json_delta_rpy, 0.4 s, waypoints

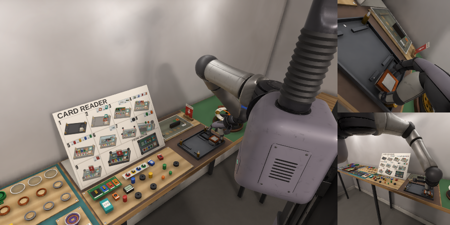R 214 -479 21, 0 0 -100, 88 -48 0, 46, tips 12 10 104, 20 69 105, 5 69 105, -8 36 47. Base. Camera 170 487 724, 25 -82 -52, -94 -32 6

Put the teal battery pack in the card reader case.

{"arm": {"position": {"x": 1.3, "y": 2.3, "z": 17.2}, "grip": 0.61, "thumb": {"thumb_x": 0.9, "thumb_y": -2.1, "thumb_z": 0.0}, "index": {"index_x": 0.0, "index_y": 2.2, "index_z": -0.1}, "middle": {"middle_x": 0.0, "middle_y": 2.3, "middle_z": 0.0}, "ring": {"ring_x": 0.0, "ring_y": -1.6, "ring_z": 6.5}}, "base": {"forward": -0.1, "left": -0.1, "turn_left": 0.0}}
